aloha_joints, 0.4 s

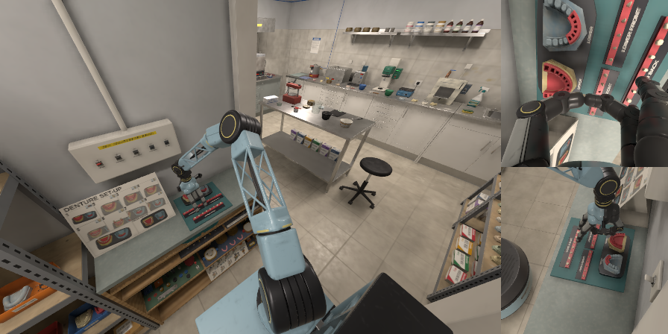R joints 20 57 37 91 135 -44 24, 806 64 72, 6 1 -100, -97 -23 -6, 0, tips 0 -12 158, 30 98 175, 0 9 159, -30 98 175. Torso joints 632. Camera 10 155 914, 64 -44 -64, -57 -82 0
[0.347, 0.990, 0.649, 1.591, 2.350, -0.775, 0.411, 0.00, 0.000, -0.012, 0.158, 0.030, 0.098, 0.175, 0.000, 0.009, 0.159, -0.030, 0.098, 0.175, 0.632]

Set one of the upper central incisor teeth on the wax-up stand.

[0.351, 1.053, 0.687, 1.479, 2.340, -0.846, 0.262, 0.00, 0.000, -0.005, 0.153, 0.030, 0.096, 0.176, 0.000, 0.000, 0.154, -0.030, 0.097, 0.176, 0.632]
